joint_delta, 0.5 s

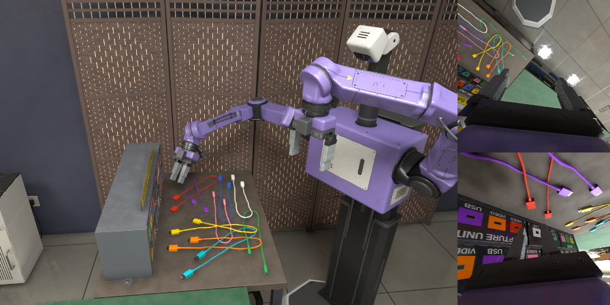R joints 121 100 54 103 -69 -57 -4, 513 -491 93, 58 21 -79, -34 94 0, 30. L joints 151 23 65 88 5 -120 96, 417 75 409, 0 0 -100, 0 100 0, 94. Torso joints 750. Camera 1051 575 821, -53 -71 -46, -81 59 1

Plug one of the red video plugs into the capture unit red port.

R471458450475475569502500
